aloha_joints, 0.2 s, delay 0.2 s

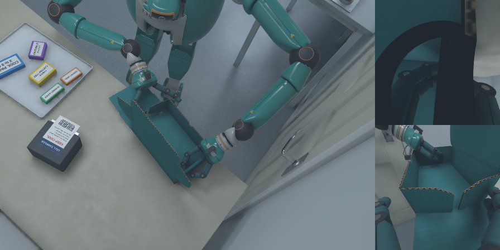R joints 51 30 -67 113 -5 -44 146, 443 124 892, 61 71 -34, 76 -65 2, 126, tips 0 -91 136, 12 90 136, -12 90 137. L joints 68 76 -82 88 -32 13 30, 605 291 888, 63 -53 -57, 60 79 -7, 6, tips 0 27 144, 12 3 140, -12 5 142. Torso joints 475. Base. Camera 992 248 1963, -45 0 -89, -34 93 17
[1.191, 1.331, -1.430, 1.534, -0.560, 0.226, 0.531, 0.04, 0.000, 0.027, 0.144, 0.012, 0.003, 0.140, -0.012, 0.005, 0.142, 0.897, 0.515, -1.176, 1.972, -0.083, -0.761, 2.556, 1.00, 0.000, -0.091, 0.136, 0.012, 0.090, 0.136, -0.012, 0.090, 0.137, 0.475, 0.000, 0.000, 0.000]

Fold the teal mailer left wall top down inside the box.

[1.156, 1.291, -1.406, 1.497, -0.548, 0.249, 0.499, 0.00, 0.000, 0.014, 0.140, 0.012, 0.003, 0.139, -0.012, 0.015, 0.137, 0.905, 0.514, -1.174, 1.968, -0.077, -0.761, 2.555, 1.00, 0.000, -0.091, 0.136, 0.012, 0.089, 0.137, -0.012, 0.089, 0.137, 0.473, 0.000, 0.000, 0.000]
